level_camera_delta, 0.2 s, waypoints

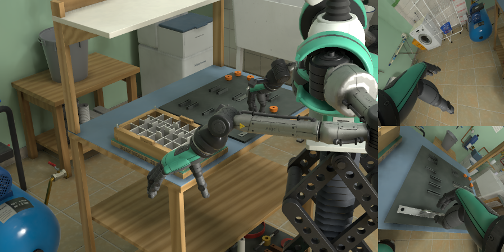R 219 968 1929, 0 100 1, -49 0 87, 20, tips 15 29 124, 24 64 125, 6 64 125, -10 40 66, -21 39 59. L -43 764 1135, 0 100 0, 98 0 -22, 96, tips 15 12 123, 21 -106 124, 4 -106 125, -13 -107 122, -28 -104 102. Base. Camera 1833, -1 47 88, 100 3 0

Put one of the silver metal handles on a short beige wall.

R500517500500500500499t500500500i500500500m500500500r500500500l500500500 L500500500 B500500500
